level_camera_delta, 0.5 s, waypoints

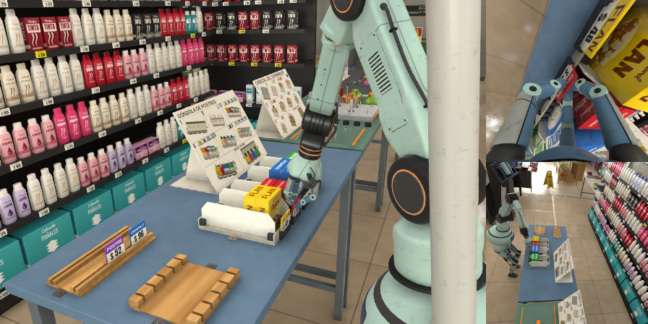R 131 508 1032, -21 97 12, -87 -24 42, 1, tips 0 -10 146, 5 5 146, -6 5 146. Base. Camera 565, -1 35 94, 100 3 0

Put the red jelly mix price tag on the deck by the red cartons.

R499500500500500500515t500495500i509502500m492503500 B500500500
